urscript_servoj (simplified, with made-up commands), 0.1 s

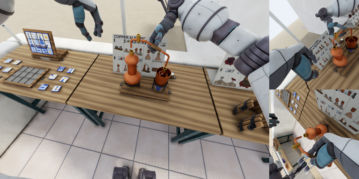R joints 107 27 -76 68 133 -114 49, 664 -54 356, -99 14 -4, 10 43 -90, 12, tips 21 41 153, 33 73 155, 10 73 155. L joints 110 65 -63 120 81 -78 29, 649 239 405, -1 1 -100, -90 43 1, 29, tips 21 -33 153, 34 -83 155, 9 -83 155. Torso joints 455. Base. Head 5 55. Camera 200 6 622, 58 5 -82, 9 -100 0
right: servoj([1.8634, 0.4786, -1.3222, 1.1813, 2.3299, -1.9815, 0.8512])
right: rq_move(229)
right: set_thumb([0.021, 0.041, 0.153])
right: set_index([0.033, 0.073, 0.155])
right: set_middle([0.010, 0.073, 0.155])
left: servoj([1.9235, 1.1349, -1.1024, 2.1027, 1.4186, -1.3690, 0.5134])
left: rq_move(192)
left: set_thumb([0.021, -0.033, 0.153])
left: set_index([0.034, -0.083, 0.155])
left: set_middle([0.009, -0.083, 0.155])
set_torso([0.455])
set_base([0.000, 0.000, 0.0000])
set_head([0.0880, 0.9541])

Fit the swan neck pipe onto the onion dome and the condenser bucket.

right: servoj([1.8499, 0.4696, -1.3312, 1.1647, 2.3093, -1.9851, 0.8421])
right: rq_move(255)
right: set_thumb([0.023, 0.058, 0.148])
right: set_index([0.032, 0.063, 0.152])
right: set_middle([0.009, 0.065, 0.151])
left: set_middle([0.009, -0.083, 0.154])
set_base([0.000, 0.000, 0.0003])
